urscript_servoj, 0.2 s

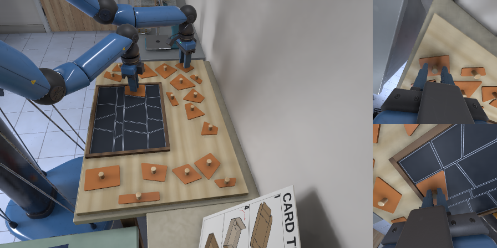R joints -49 24 75 0 -99 67, 408 164 49, 0 0 -100, -30 -95 0, 14. L joints 12 39 49 0 -88 8, 640 332 43, 0 0 -100, 34 -94 0, 35. Torso joints 732. Base. Camera 473 -619 682, 14 66 -74, 99 -14 6
servoj([-0.8585, 0.4185, 1.3085, 0.0013, -1.7235, 1.1628]) # right
rq_move(218) # right
servoj([0.2029, 0.6763, 0.8552, -0.0034, -1.5311, 0.1433]) # left
rq_move(161) # left
set_torso([0.732])
set_base([0.000, 0.000, 0.0000])

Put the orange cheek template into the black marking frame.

servoj([-0.8624, 0.4248, 1.2864, 0.0013, -1.7086, 1.1667]) # right
rq_move(161) # right
servoj([0.2033, 0.6794, 0.8401, -0.0031, -1.5189, 0.1429]) # left
rq_move(255) # left
set_base([0.000, 0.000, -0.0001])
